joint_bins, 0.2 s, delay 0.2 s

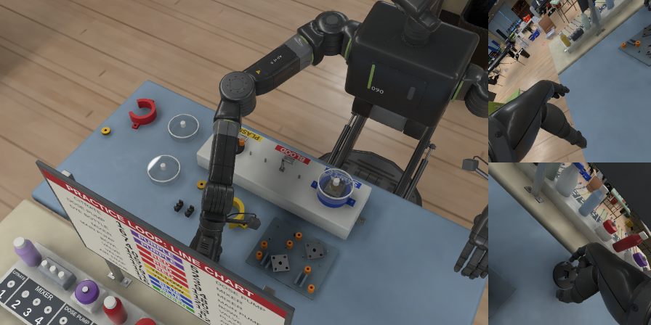R joints 92 25 -91 51 74 -45 21, 745 -191 15, 1 0 -100, 98 20 1, 45, tips 15 6 124, 15 88 126, 7 43 74, -10 40 66, -22 39 59. L joints 84 83 -56 130 73 -79 47, 439 328 179, 0 0 -100, -100 0 0, 96, tips 15 12 123, 21 -106 124, 4 -106 125, -13 -107 122, -28 -104 102. Torso joints 168. Base. Camera 1130 148 1200, -50 -31 -81, -53 85 0

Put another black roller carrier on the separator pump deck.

128 128 128 127 128 128 128 90 128 130 128 128 124 128 128 128 128 128 128 128 128 128 128 128 128 128 128 128 128 128 255 128 128 128 128 128 128 128 128 128 128 128 128 128 128 128 128 128 128 128
